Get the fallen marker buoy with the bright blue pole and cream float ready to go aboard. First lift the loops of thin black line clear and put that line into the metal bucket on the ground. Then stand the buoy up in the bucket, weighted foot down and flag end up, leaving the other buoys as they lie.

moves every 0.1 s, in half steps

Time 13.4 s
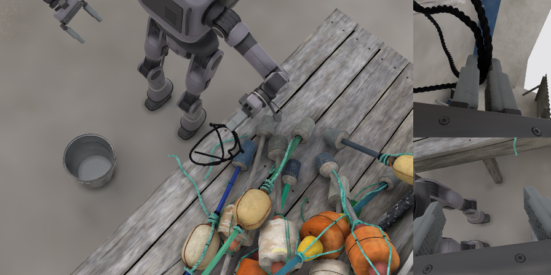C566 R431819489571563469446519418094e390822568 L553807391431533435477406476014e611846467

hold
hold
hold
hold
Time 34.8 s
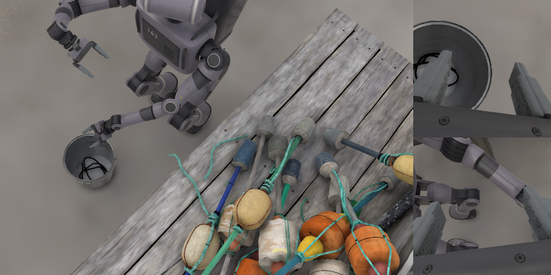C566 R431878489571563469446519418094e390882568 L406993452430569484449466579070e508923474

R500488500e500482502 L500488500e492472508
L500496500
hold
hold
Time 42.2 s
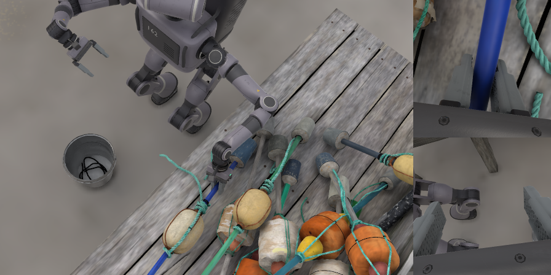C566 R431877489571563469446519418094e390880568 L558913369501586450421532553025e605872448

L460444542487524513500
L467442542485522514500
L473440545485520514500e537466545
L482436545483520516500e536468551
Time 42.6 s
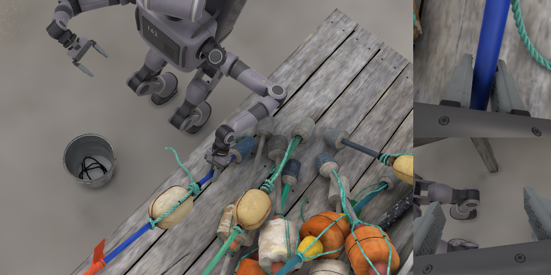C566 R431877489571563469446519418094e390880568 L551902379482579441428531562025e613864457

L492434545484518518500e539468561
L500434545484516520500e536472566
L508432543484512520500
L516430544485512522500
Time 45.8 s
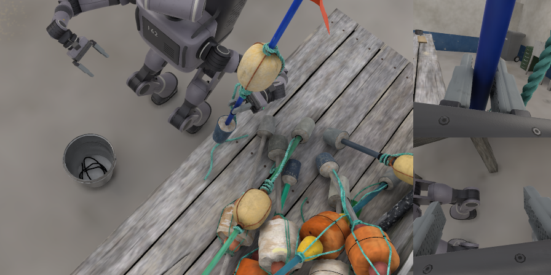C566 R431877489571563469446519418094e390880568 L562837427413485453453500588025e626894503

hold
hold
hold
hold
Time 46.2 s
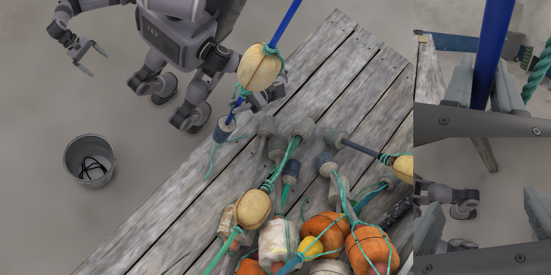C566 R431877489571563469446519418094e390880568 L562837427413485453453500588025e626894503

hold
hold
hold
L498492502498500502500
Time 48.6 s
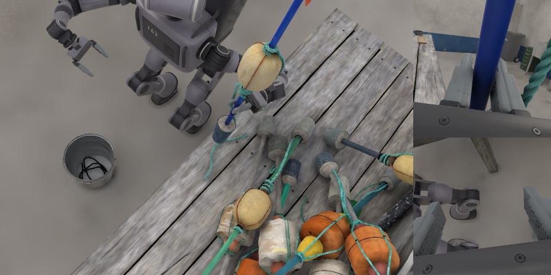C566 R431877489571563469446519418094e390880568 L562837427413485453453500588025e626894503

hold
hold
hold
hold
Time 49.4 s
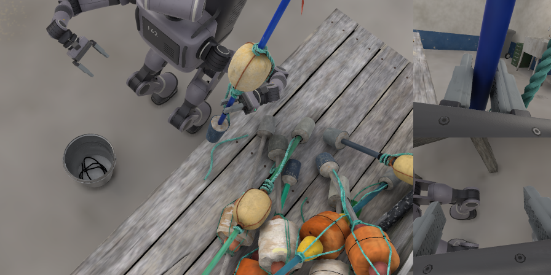C566 R431877489571563469446519418094e390880568 L552838427409486462462501592025e626893499

L412506508501526494500e498482439
L400508511502528491500e496474429
L396510513502530491500
L399514515503530493500
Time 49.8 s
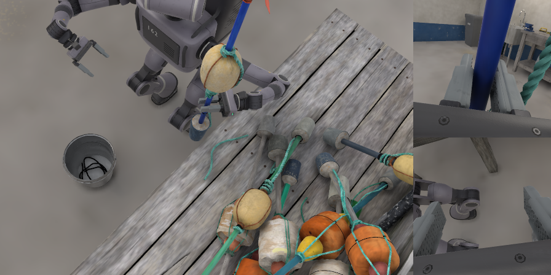C566 R431877489571563469446519418094e390880568 L530842430402491483483501599025e625888484

L401522514501528494500
R500494500 L404528518501528494500
R503468495496504499500 L409536523500528492500
R506440490491508498495 L413542524501528494500
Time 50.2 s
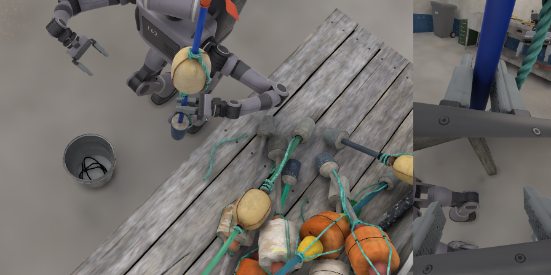C566 R432872488570562466445518419094e390879568 L509850434400495505505500600025e620881469

R509420486489510496500 L418548527499526496500
R511412483489512496492 L420552526499526496500
R511408483489512496500 L425556529499526496500
R508406482489512496497 L427560531499524496500
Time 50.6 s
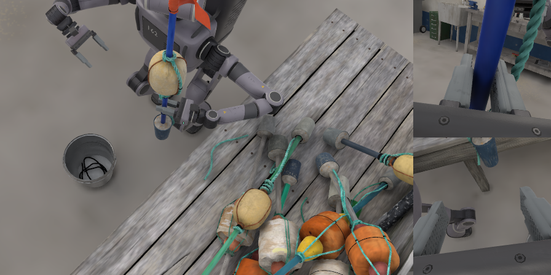C566 R434853484569557455438513422083e391871564 L491863440403495525525501597025e612873455

R508408482487514497500 L429564532499524496500
R511406483487514495500 L429564532499524496500
R509406484488512494500 L431564532500522498500
R509408484489512496495 L432562534500522498500e411478444
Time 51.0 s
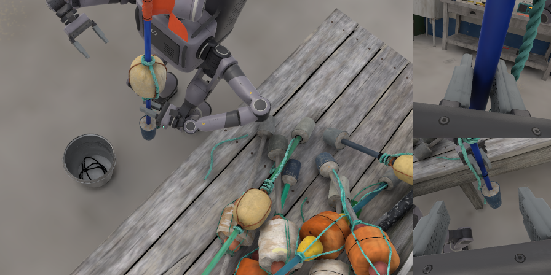C566 R436832480565551444431508428078e393860560 L475879446409496540540500592025e596866442

R511408483487512497500 L430562534500520498500e406488450
R509408484487512497497 L430558534498518500500e402504457
R509406484487512497500 L429558532498514500500
R511406483487514497497 L431552530500510500500
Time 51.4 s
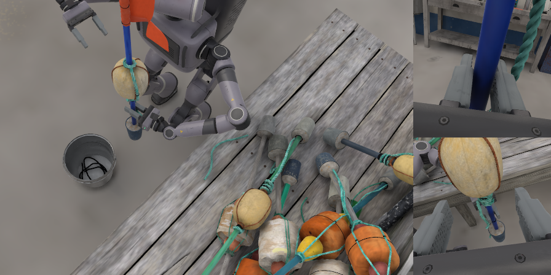C566 R438812476560543433425504434072e398848556 L459894453414497550550501586025e575867432

R511406483487514495500 L439544528
R509408484489512496500 L448534522
R509416486489512496500 L461522517
R508430488489510496500 L472510513
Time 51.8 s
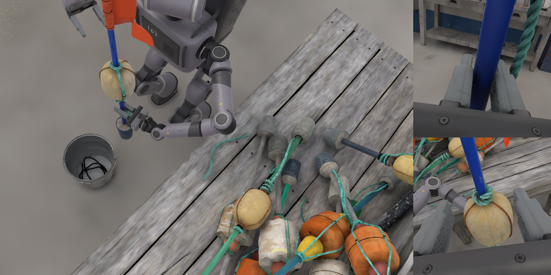C566 R440793472555536425419501441072e405835553 L448904457414497551551500586025e561875429

R503460495 L485498507e481494498
R502486500498502500497 Le496490499
R500498502500502500497
hold
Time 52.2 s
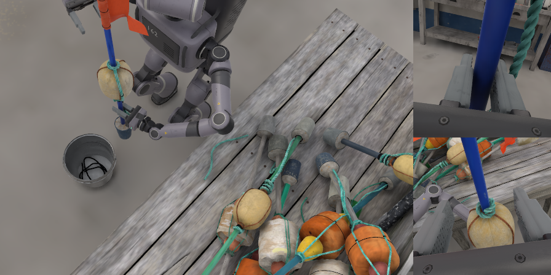C566 R440789472554534423418500443072e408832552 L447904457414497552552500586025e559874429

hold
hold
R502500502
hold
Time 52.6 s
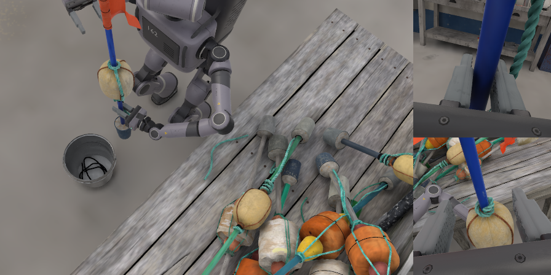C566 R440789472554534423418500443069e408832553 L447904457414497552552500586025e559875429

L500492502500500500500
hold
hold
hold
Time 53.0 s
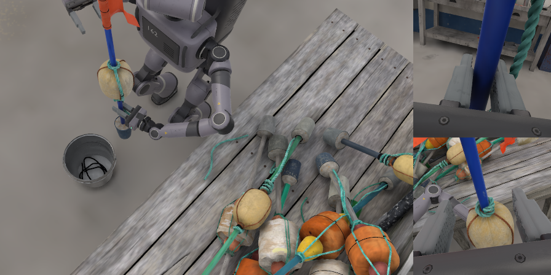C566 R440789472554534423418500443069e408832552 L447904457414497552552500586025e559874429

hold
R503498503
hold
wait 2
R500498502
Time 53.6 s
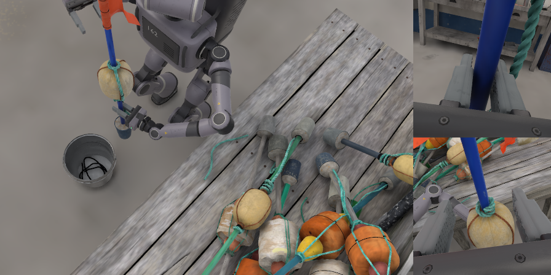C566 R440789472554534423418500443069e408832553 L447904457414497552552500586025e559875429

hold
R511502493500500500497
R525510476
R541520456498500502500
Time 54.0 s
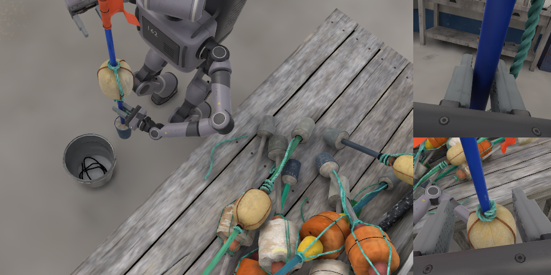C566 R444791468554535423418500443069e409832551 L447904457414497552552500586025e559875429

R555526442498500502492
R556526440498500502494
R547524444
R538522452
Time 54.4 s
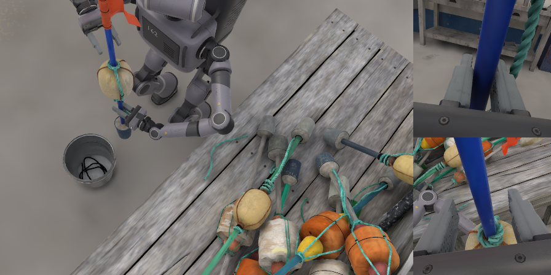C566 R455797455553535423418498443060e414833543 L447904457414497552552500586025e559875429

R532518460
R522512472
hold
R502500500
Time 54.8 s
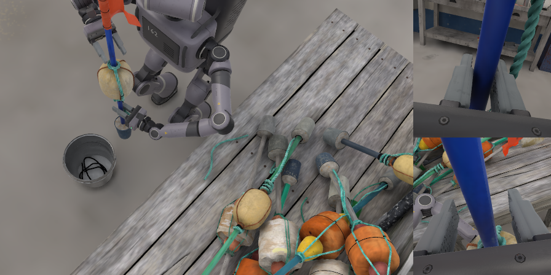C566 R458799450553535423418499443060e417834539 L447904457414497552552500586025e559875429

R500498502500500500460
R500498502500500500460
R501498504500500500460
hold
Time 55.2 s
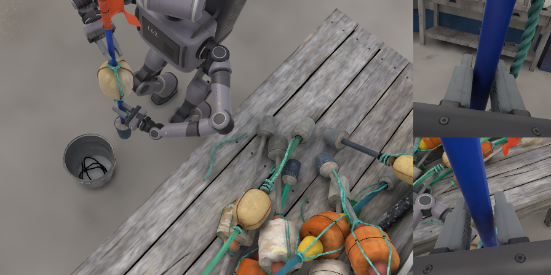C566 R458799450553535423418499443024e417834539 L447904457414497552552500586025e559875429

R502498502500500500470
hold
hold
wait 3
L500498502500500500535
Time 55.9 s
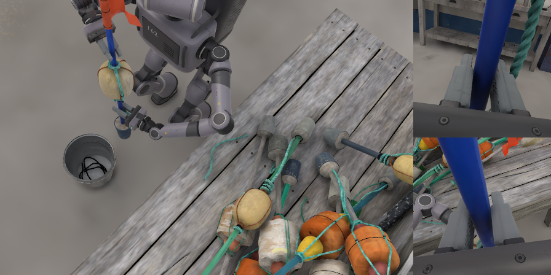C566 R458799449553535423418499443025e418834539 L447904457414497552552500586025e559875429

R500500502
hold
hold
hold
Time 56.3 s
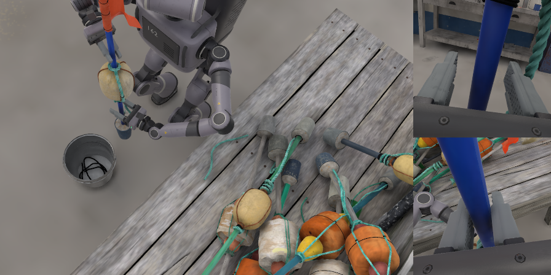C566 R458801449553536423418499443025e417835539 L447903458415496552552500585060e559874429

hold
L502504500500500498500
hold
hold
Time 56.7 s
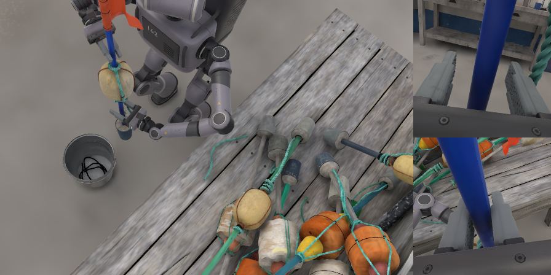C566 R458800449553535423418499443025e417835539 L447904457415497552552500586060e559874429

hold
L511500495
L529502485
L551500472
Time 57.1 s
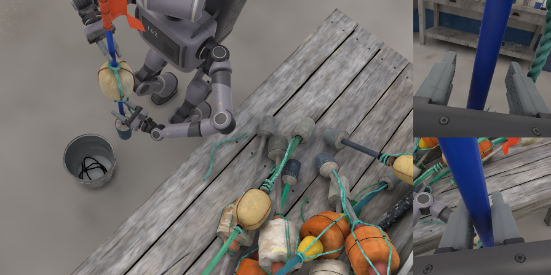C566 R458800449553535423418499443025e417834539 L450904456415497552552500586060e561874429

L571500459
L581496451e564478510
R501492504 L583488450
R495500503 L572482457
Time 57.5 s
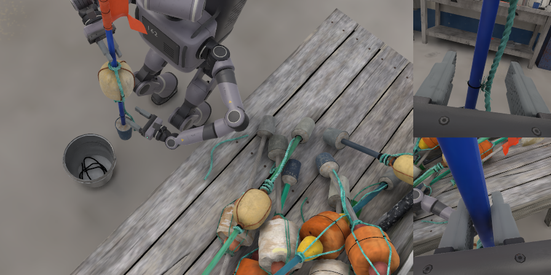C566 R458800449553535423418499443025e417834539 L464903447414497552552500586060e575870432

R484512500500504500500 L554484467
R468528495500506500500 L532488480
R457540493498508500500 L515494493
R449550491498510500500
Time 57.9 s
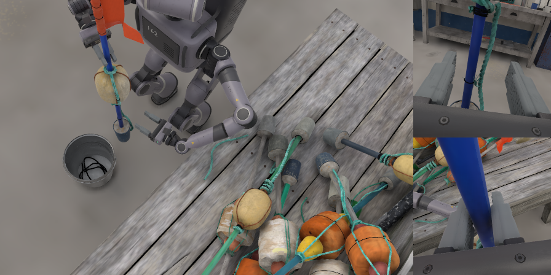C566 R452807448550535421416500446025e412840541 L475901441414497552552500586060e582869434

R444558488498512500500
R442562489498514500500
R440562489500514500500 L500498502
R440562489500514500500
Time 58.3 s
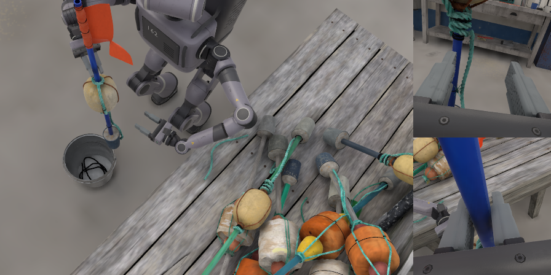C566 R439822445542535416411499455025e403850545 L475901441414497552552500586060e582869434

R442560489500514498500 L500498502
R440562487500514498500
R440560487500512498500
R440562489500512498500
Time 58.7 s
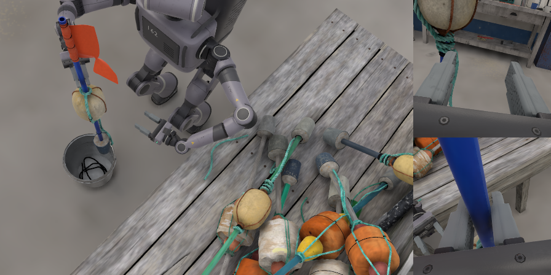C566 R425838441533535412406499465025e398860549 L475901441414497552552500586060e582869434

R442560489500514500500
R442560489500514500500
R444562490500514498500
R447568492500512498500
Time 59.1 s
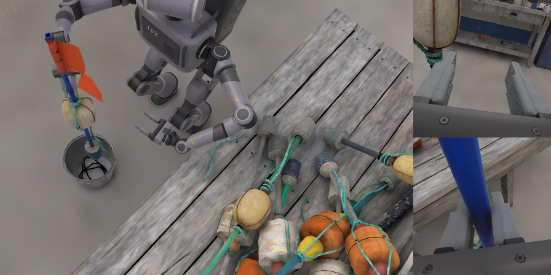C566 R412854438524535409403500475025e396868553 L475901441414497552552500586060e582869434

R455570492498510498500
R464572494498508500500
R472576496500506500500
R481580498500506498500
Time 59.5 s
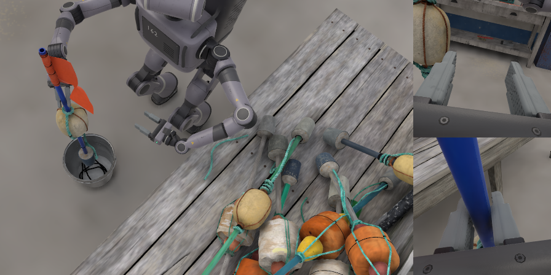C566 R403873436518535408402499481025e395878555 L475901441414497552552500586060e582869434

R490582500
R498582502
R500582502
R502580502
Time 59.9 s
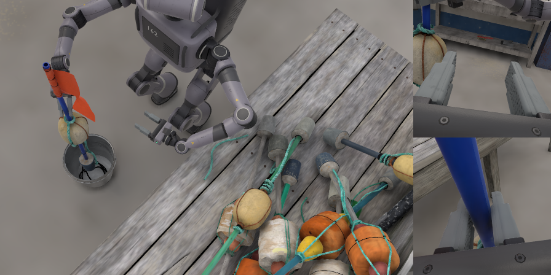C566 R401891436517535408402500482025e396889558 L475901441414497552552500586060e582869434

R502580502
R503580503
R501580504
R500576502
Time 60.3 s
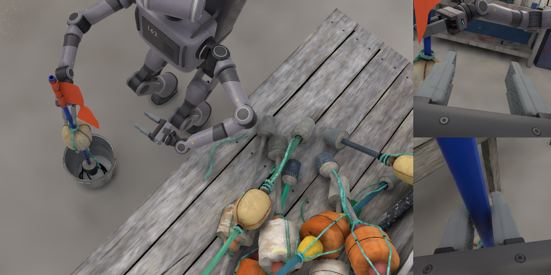C566 R401914436517534408402500482025e399899559 L475901441414497552552500586060e582869434

R500566502
R500550502
R498538502
R500522502
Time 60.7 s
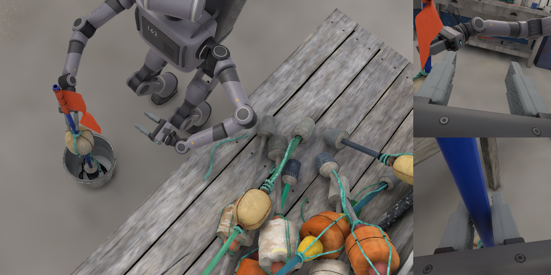C566 R401928436517534408402500482025e403907559 L475901441414497552552500586060e582869434

hold
hold
hold
hold
hold
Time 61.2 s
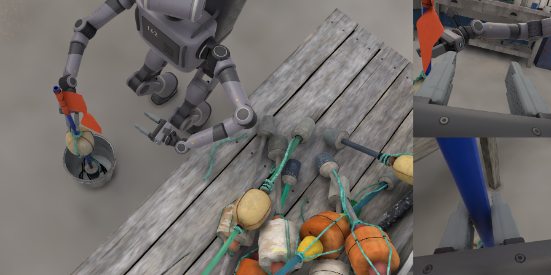C566 R401930436517534408402500482025e404907559 L475901441414497552552500586060e582869434

hold
L502498502
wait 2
R500494500
R504502499 L502498500
R508512498
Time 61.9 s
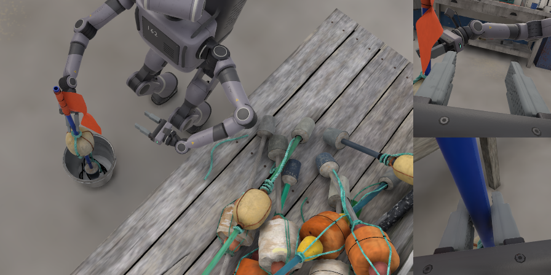C566 R401931436517534408402500482025e404908558 L475900441414497552552500586060e582869434

R508522498
R504528499
R500526500
R500518502
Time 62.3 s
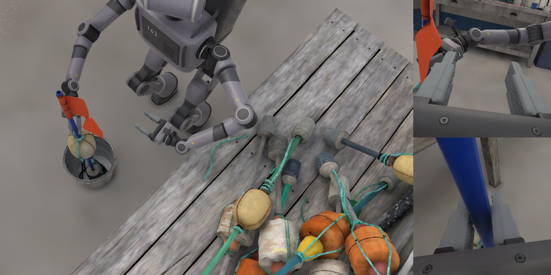C566 R402938435517534407402501482025e407912557 L475900440414497552552500586060e582869434

R501510504500500502500
hold
hold
hold
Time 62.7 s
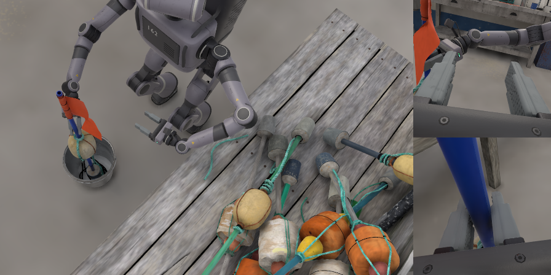C566 R403937435517533407402500482025e408912557 L475900441414497552552500586060e582869434

hold
hold
R500510502
hold
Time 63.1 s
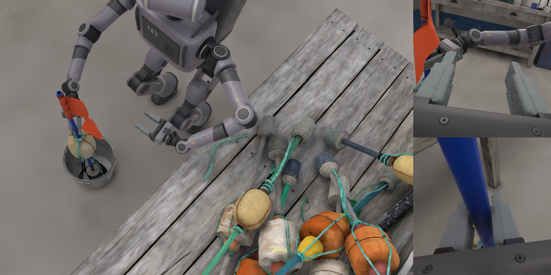C566 R402937435517533407402500482025e408912557 L475900441414497552552500586060e582869434

hold
hold
L500500500
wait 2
R501510504502500500540
R500510502502500500540
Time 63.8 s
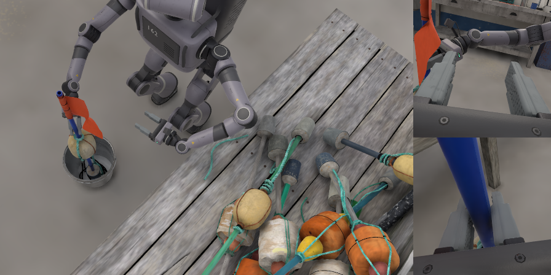C566 R402937435517533407402500482025e408912557 L475900441415497552552500586060e582869434

R500510502502500500540
R501510504502500502540
R501510504502500502540
R500504502502500500527
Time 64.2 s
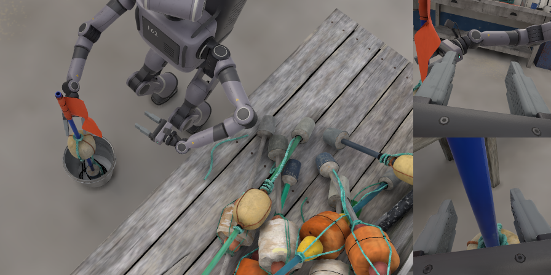C566 R402938435516534407402499482065e408912557 L475900441414497552552500586060e582869434

hold
hold
hold
hold
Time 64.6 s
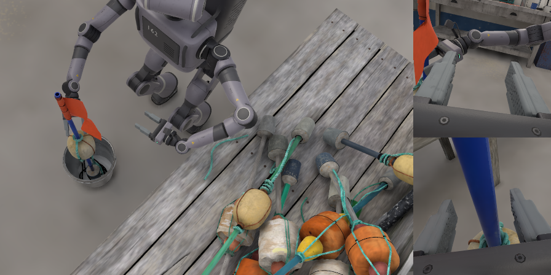C566 R403939435517534408402500482065e408912557 L475900441414497552552500586060e582869434

hold
hold
hold
hold
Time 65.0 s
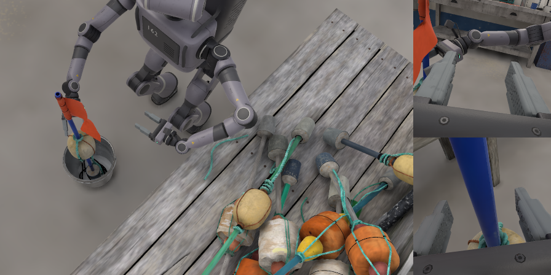C566 R403939435517534408402500482075e408912557 L475900441414497552552500586060e582869434

hold
hold
hold
hold
